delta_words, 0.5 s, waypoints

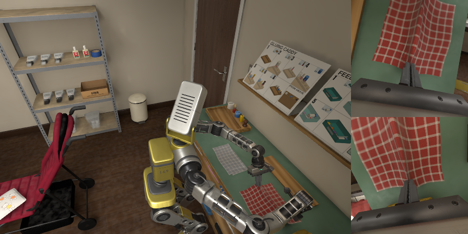R 563 1047 532, -3 100 9, 95 0 32, 2. L 494 1045 737, 13 92 -37, -95 0 -32, 2. Base. Camera 1093, 0 60 80, 100 0 0

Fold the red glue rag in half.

R left 13 up 104 away 23 cw 1 close 2 L left 8 up 105 away 24 tipaway 2 cw 1 tipleft 1 close 1 B500500500
